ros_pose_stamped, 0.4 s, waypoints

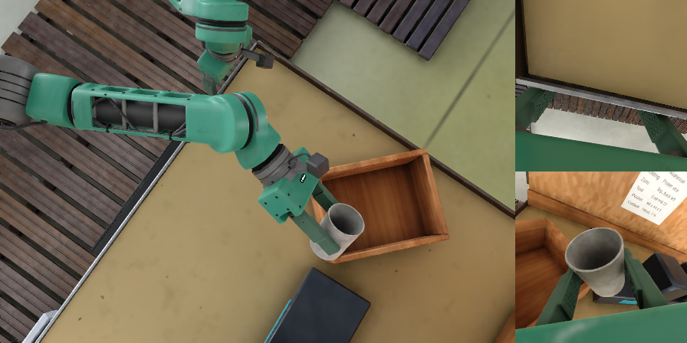R 730 -44 1212, 94 -17 -31, 7 -79 62, 54. L 380 137 973, 0 0 -100, 0 -100 0, 104. Camera 631 -144 2065, -7 13 -99, 82 57 1
right_pose: {position: {x: 0.7304, y: -0.0437, z: 1.2121}, orientation: {x: 0.782, y: 0.212, z: 0.530, w: 0.250}}
right_gripper: {position: 0.0541}
left_pose: {position: {x: 0.3798, y: 0.1369, z: 0.9729}, orientation: {x: -1.000, y: 0.000, z: -0.001, w: 0.001}}
left_gripper: {position: 0.1040}

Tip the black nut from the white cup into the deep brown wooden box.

right_pose: {position: {x: 0.7918, y: 0.0063, z: 1.2118}, orientation: {x: 0.745, y: 0.316, z: 0.508, w: 0.295}}
right_gripper: {position: 0.0460}
left_pose: {position: {x: 0.3800, y: 0.1371, z: 0.9730}, orientation: {x: -1.000, y: 0.000, z: 0.000, w: 0.000}}
